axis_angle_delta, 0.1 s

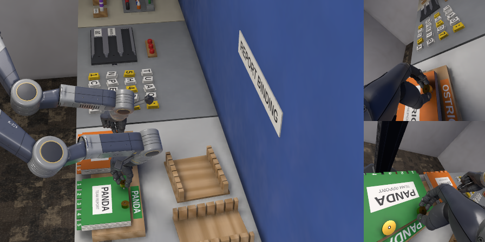R 510 -104 946, 0 0 -100, -65 76 0, 15, tips 15 30 124, 23 60 125, 4 60 125, -10 43 56, -22 42 51. L 507 157 946, -1 0 -100, 35 -94 -1, 16, tips 15 -31 124, 23 -62 125, 7 -62 125, -10 -43 56, -22 -42 51. Base. Camera 520 -1451 2135, 11 81 -58, 99 -14 0

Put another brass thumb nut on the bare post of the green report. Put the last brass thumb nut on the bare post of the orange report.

right position: -0.1 0.0 -0.2; gripper: 0.0; thumb: 0.4 3.5 -1.5; index: -0.3 -2.0 -0.9; middle: 0.1 -1.6 -0.8; ring: 0.0 0.0 0.0; little: 0.1 -0.1 0.1
left position: 0.1 -0.1 -0.2; rotation: -0.15 0.99 0.00 1.6; gripper: 0.1; thumb: 0.5 -3.2 -1.4; index: -0.2 1.9 -0.8; middle: -0.2 1.7 -0.8; ring: 0.0 0.0 0.0; little: 0.1 0.0 0.0
base: 0.0 0.0 0.0
